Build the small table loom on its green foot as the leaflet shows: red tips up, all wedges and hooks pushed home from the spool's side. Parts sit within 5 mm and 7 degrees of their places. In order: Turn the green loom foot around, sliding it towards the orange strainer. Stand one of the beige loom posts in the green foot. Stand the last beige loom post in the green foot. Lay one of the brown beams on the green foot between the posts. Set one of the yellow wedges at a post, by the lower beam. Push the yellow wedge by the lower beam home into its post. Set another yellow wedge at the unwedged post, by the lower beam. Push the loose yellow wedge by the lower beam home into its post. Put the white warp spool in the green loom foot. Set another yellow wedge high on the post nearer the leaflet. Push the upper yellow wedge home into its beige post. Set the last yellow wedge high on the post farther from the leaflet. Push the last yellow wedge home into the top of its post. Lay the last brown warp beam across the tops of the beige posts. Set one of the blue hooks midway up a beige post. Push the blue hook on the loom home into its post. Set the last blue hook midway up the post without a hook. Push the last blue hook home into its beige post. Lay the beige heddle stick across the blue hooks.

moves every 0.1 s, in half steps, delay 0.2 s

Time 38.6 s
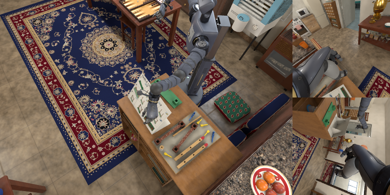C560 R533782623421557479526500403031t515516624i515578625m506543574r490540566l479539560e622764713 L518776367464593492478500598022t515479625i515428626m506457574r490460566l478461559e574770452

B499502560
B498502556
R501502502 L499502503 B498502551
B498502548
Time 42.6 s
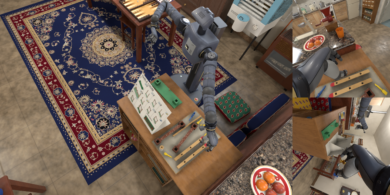C560 R523808574436557448563500422031t515516624i515578625m506543574r490540566l479539560e564790690 L613802334470593477440500580022t515479625i515428626m506457574r490460566l478461559e634796434

L496580500
L494594501
L492604501
L492606501
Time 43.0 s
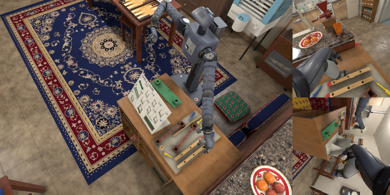C560 R523808574436557448563500422031t515516624i515578625m506543574r490540566l479539560e564791690 L612817334470593478441500581022t515479625i515428626m506457574r490460566l478461559e636806435

L492604501500502500500
L494598501
L496590500
R500502500 L498574501
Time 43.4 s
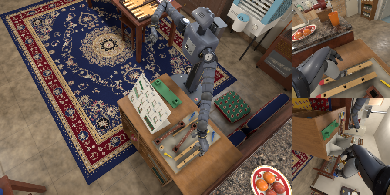C560 R523808574436557448563500422031t515516624i515578625m506543574r490540566l479539560e564791690 L610840335470593478442500581022t515479625i515428626m506457574r490460566l478461559e638819437

L498558501
L498544501
L500532500500502500500
L500518500
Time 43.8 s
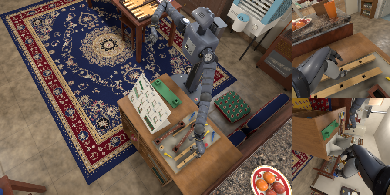C560 R523808574436557448563500422031t515516624i515578625m506543574r490540566l479539560e564790690 L609855335470593478442500581022t515479625i515428626m506457574r490460566l478461559e639825440

hold
hold
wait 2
L502518499
L502532499
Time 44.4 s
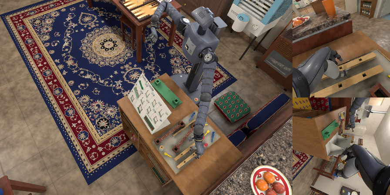C560 R523808574436557448563500422031t515516624i515578625m506543574r490540566l479539560e564790690 L609858335470593478442500582022t515479625i515428626m506457574r490460566l478461559e639826440

L500538500
L500534500
L501526502
L501518502
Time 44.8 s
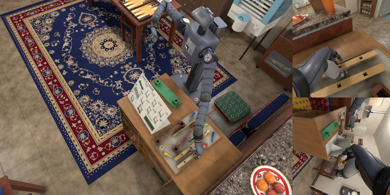C560 R523808574436557448563500422031t515516624i515578625m506543574r490540566l479539560e564790690 L609863335470593478442500582022t515479625i515428626m506457574r490460566l478461559e639827441

hold
hold
hold
Lt500494500i500505500
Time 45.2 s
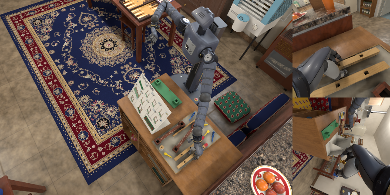C560 R523808574436557448563500422031t515516624i515578625m506543574r490540566l479539560e564790690 L609867335470593478442500582022t515479625i515428626m506457574r490460566l478461559e639828441

hold
Lt500494500i500506500
Lt500495500i500506500
Lt499495500i500506500
Lt500495500i500501500
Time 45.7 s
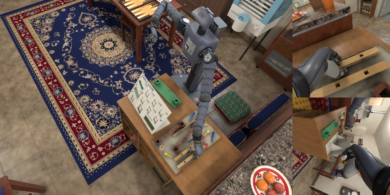C560 R523808574436557448563500422031t515516624i515578625m506543574r490540566l479539560e564790690 L609867335470593478442500582013t515473625i515433626m506457574r490460566l478461559e639828441

Lt500495500
Lt501491497i502511497m500500499r500500499
Lt502483494i504522493m500500497r500500497l501500497
Lt502476490i505530488
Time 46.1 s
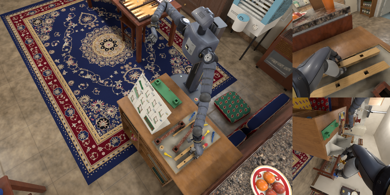C560 R523808574436557448563500422031t515516624i515578625m506543574r490540566l479539560e564790690 L609867335470593478442500582008t515469625i515434626m506457574r490460566l478461559e639828441

Lt502475490i504527488m500500497r500500497
Lt503474490i504527489m500500497r500500497l501500498
Lm500500497l501500498
Li505526489m500500497r500500497l500500498
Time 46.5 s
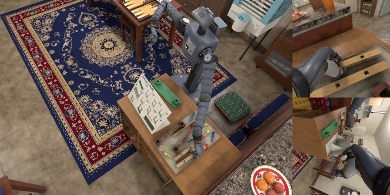C560 R523808574436557448563500422031t515516624i515578625m506543574r490540566l479539560e564790690 L609867335470593478442500582006t515469624i516438625m506457571r490460563l479461556e639828441

Lm500500497r500500497l500500498
hold
L500498500m500500497r500499497l500499498
L500492500
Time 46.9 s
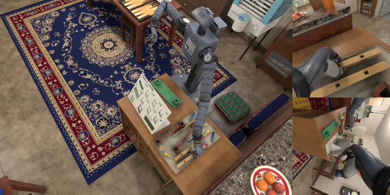C560 R523808574436557448563500422031t515516624i515578625m506543574r490540566l479539560e564790690 L609867335470593478442500582006t515469624i515438626m506457567r490460559l479460554e639828441

L500478500
L500464500m500499498r499499499l500499499
L500452500
L500444500
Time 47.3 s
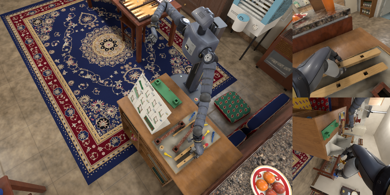C560 R523808574436557448563500422031t515516624i515578625m506543574r490540566l479539560e564790690 L609863335470593478442500582006t515469624i515438626m507457565r490459557l479459552e639828441

L500456500m500499499r500498499l500499499
L502480499
hold
L500502500
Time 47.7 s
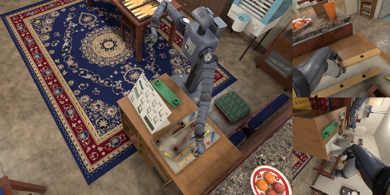C560 R523808574436557448563500422031t515516624i515578625m506543574r490540566l479539560e564790690 L609853335470593478442500582007t515469624i515438626m507455563r490458556l478458551e639825440

hold
hold
R500500500 L500498500
R500492500e499488498 L500490500e504484498
R500478500e500474500 L500478500e504472498
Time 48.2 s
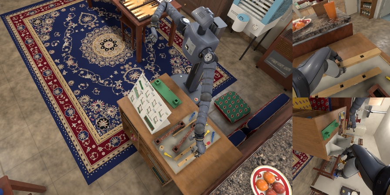C560 R523808574436557448563500422031t515516624i515578625m506543574r490540566l479539560e564790690 L609853335470593478442500582007t515469624i515438626m507455563r490457556l478458551e639825440

R501468502e500464500 L500466500e502462499
R501458502e497460499 L501458502e499458498
R501454502e497458499 L501452502e499454498
R500456500e497456499 L500454500e499454498
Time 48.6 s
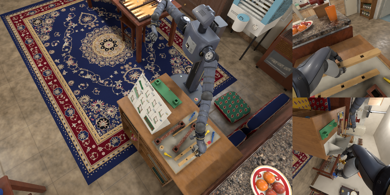C560 R523802574436557448563500422031t515516624i515578625m506543574r490540566l479539560e564786690 L609847335470593478442500582007t515469624i515438626m507455563r490457556l478458551e640820440

R500460500e497458499 L500460500e499456498
R500462500e497458499 L500462500t505473490e499458498
R500468500e500460500 L500464500e500458500
R500464500e500460500 L500462500e500458500
